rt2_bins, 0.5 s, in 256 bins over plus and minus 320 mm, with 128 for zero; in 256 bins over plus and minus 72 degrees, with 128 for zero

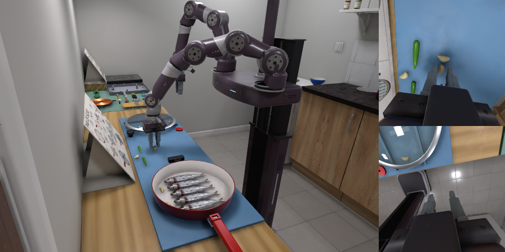R 219 -463 170, 0 1 -100, -1 -100 -1, 35. L 492 -38 43, 0 0 -100, -100 -4 0, 23. Base. Camera 730 982 577, -35 -85 -39, -93 37 2

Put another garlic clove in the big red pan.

0 128 128 128 128 128 128 161 128 128 120 128 128 128 191 128 128 128
